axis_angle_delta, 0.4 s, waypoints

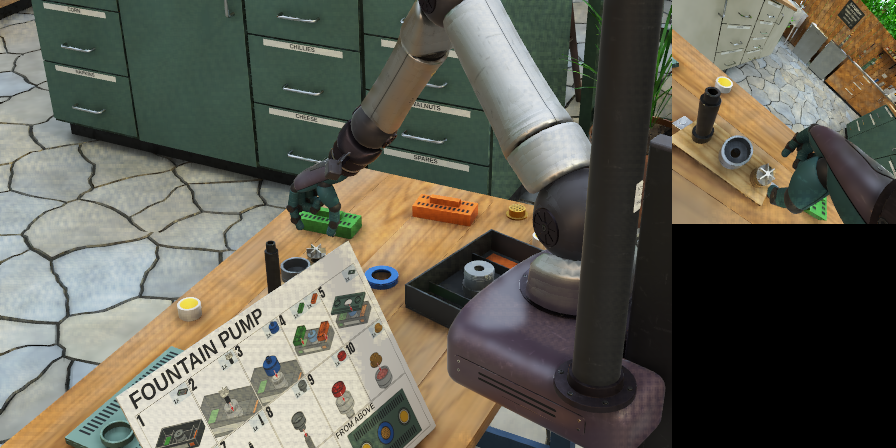R 642 -109 99, 0 0 -100, 95 30 0, 29, tips 15 17 124, 15 77 125, 6 43 74, -10 40 66, -22 39 60. Base. Camera -493 985 1017, 61 -61 -50, -73 -68 -4

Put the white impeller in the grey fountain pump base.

position: 0.0 0.0 -4.1; rotation: 0.00 0.02 -1.00 4.2; gripper: 2.9; thumb: 0.0 -0.1 0.0; index: 0.0 0.0 0.0; middle: 0.0 0.0 0.0; ring: 0.0 0.0 0.0; little: 0.0 0.0 0.0
base: 0.0 0.0 0.0
